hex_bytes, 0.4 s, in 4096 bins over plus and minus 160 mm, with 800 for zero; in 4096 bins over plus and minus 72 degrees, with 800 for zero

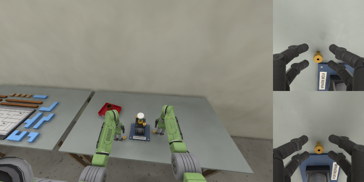R 183 783 424, -12 99 1, -10 0 -100, 39, tips 18 -27 146, 18 27 147, -18 27 147, -18 -27 146. L -129 783 377, 12 99 -1, 10 0 99, 39, tips 18 27 147, 18 -27 147, -18 -27 146, -18 28 146. Base. Camera 844, 0 64 77, 100 0 0

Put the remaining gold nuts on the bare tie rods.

7FE7F4814800800800B1A8008008008008008008008008008008008007FF803817800800800B1C800800800800800800800800800800800800800800800
